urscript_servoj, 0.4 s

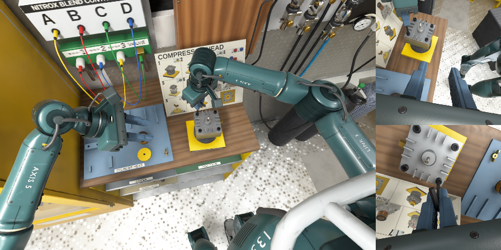R joints 91 0 -84 61 -93 95 -149, 527 40 207, 1 0 -100, -49 87 0, 5. L joints 86 70 -68 104 -50 81 -53, 419 220 328, -1 -71 -71, -100 2 -1, 34. Torso joints 485. Base. Camera 190 168 807, 41 -11 -91, -26 -97 0
servoj([1.5808, 0.0034, -1.4598, 1.0620, -1.6257, 1.6658, -2.5950]) # right
rq_move(242) # right
servoj([1.5042, 1.2154, -1.1828, 1.8186, -0.8772, 1.4146, -0.9290]) # left
rq_move(177) # left
set_torso([0.485])
set_base([0.000, 0.000, 0.0000])

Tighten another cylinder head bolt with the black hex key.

servoj([1.5733, 0.0038, -1.4637, 1.0630, -1.6300, 1.6589, -2.5931]) # right
rq_move(255) # right
set_base([0.000, 0.000, 0.0005])
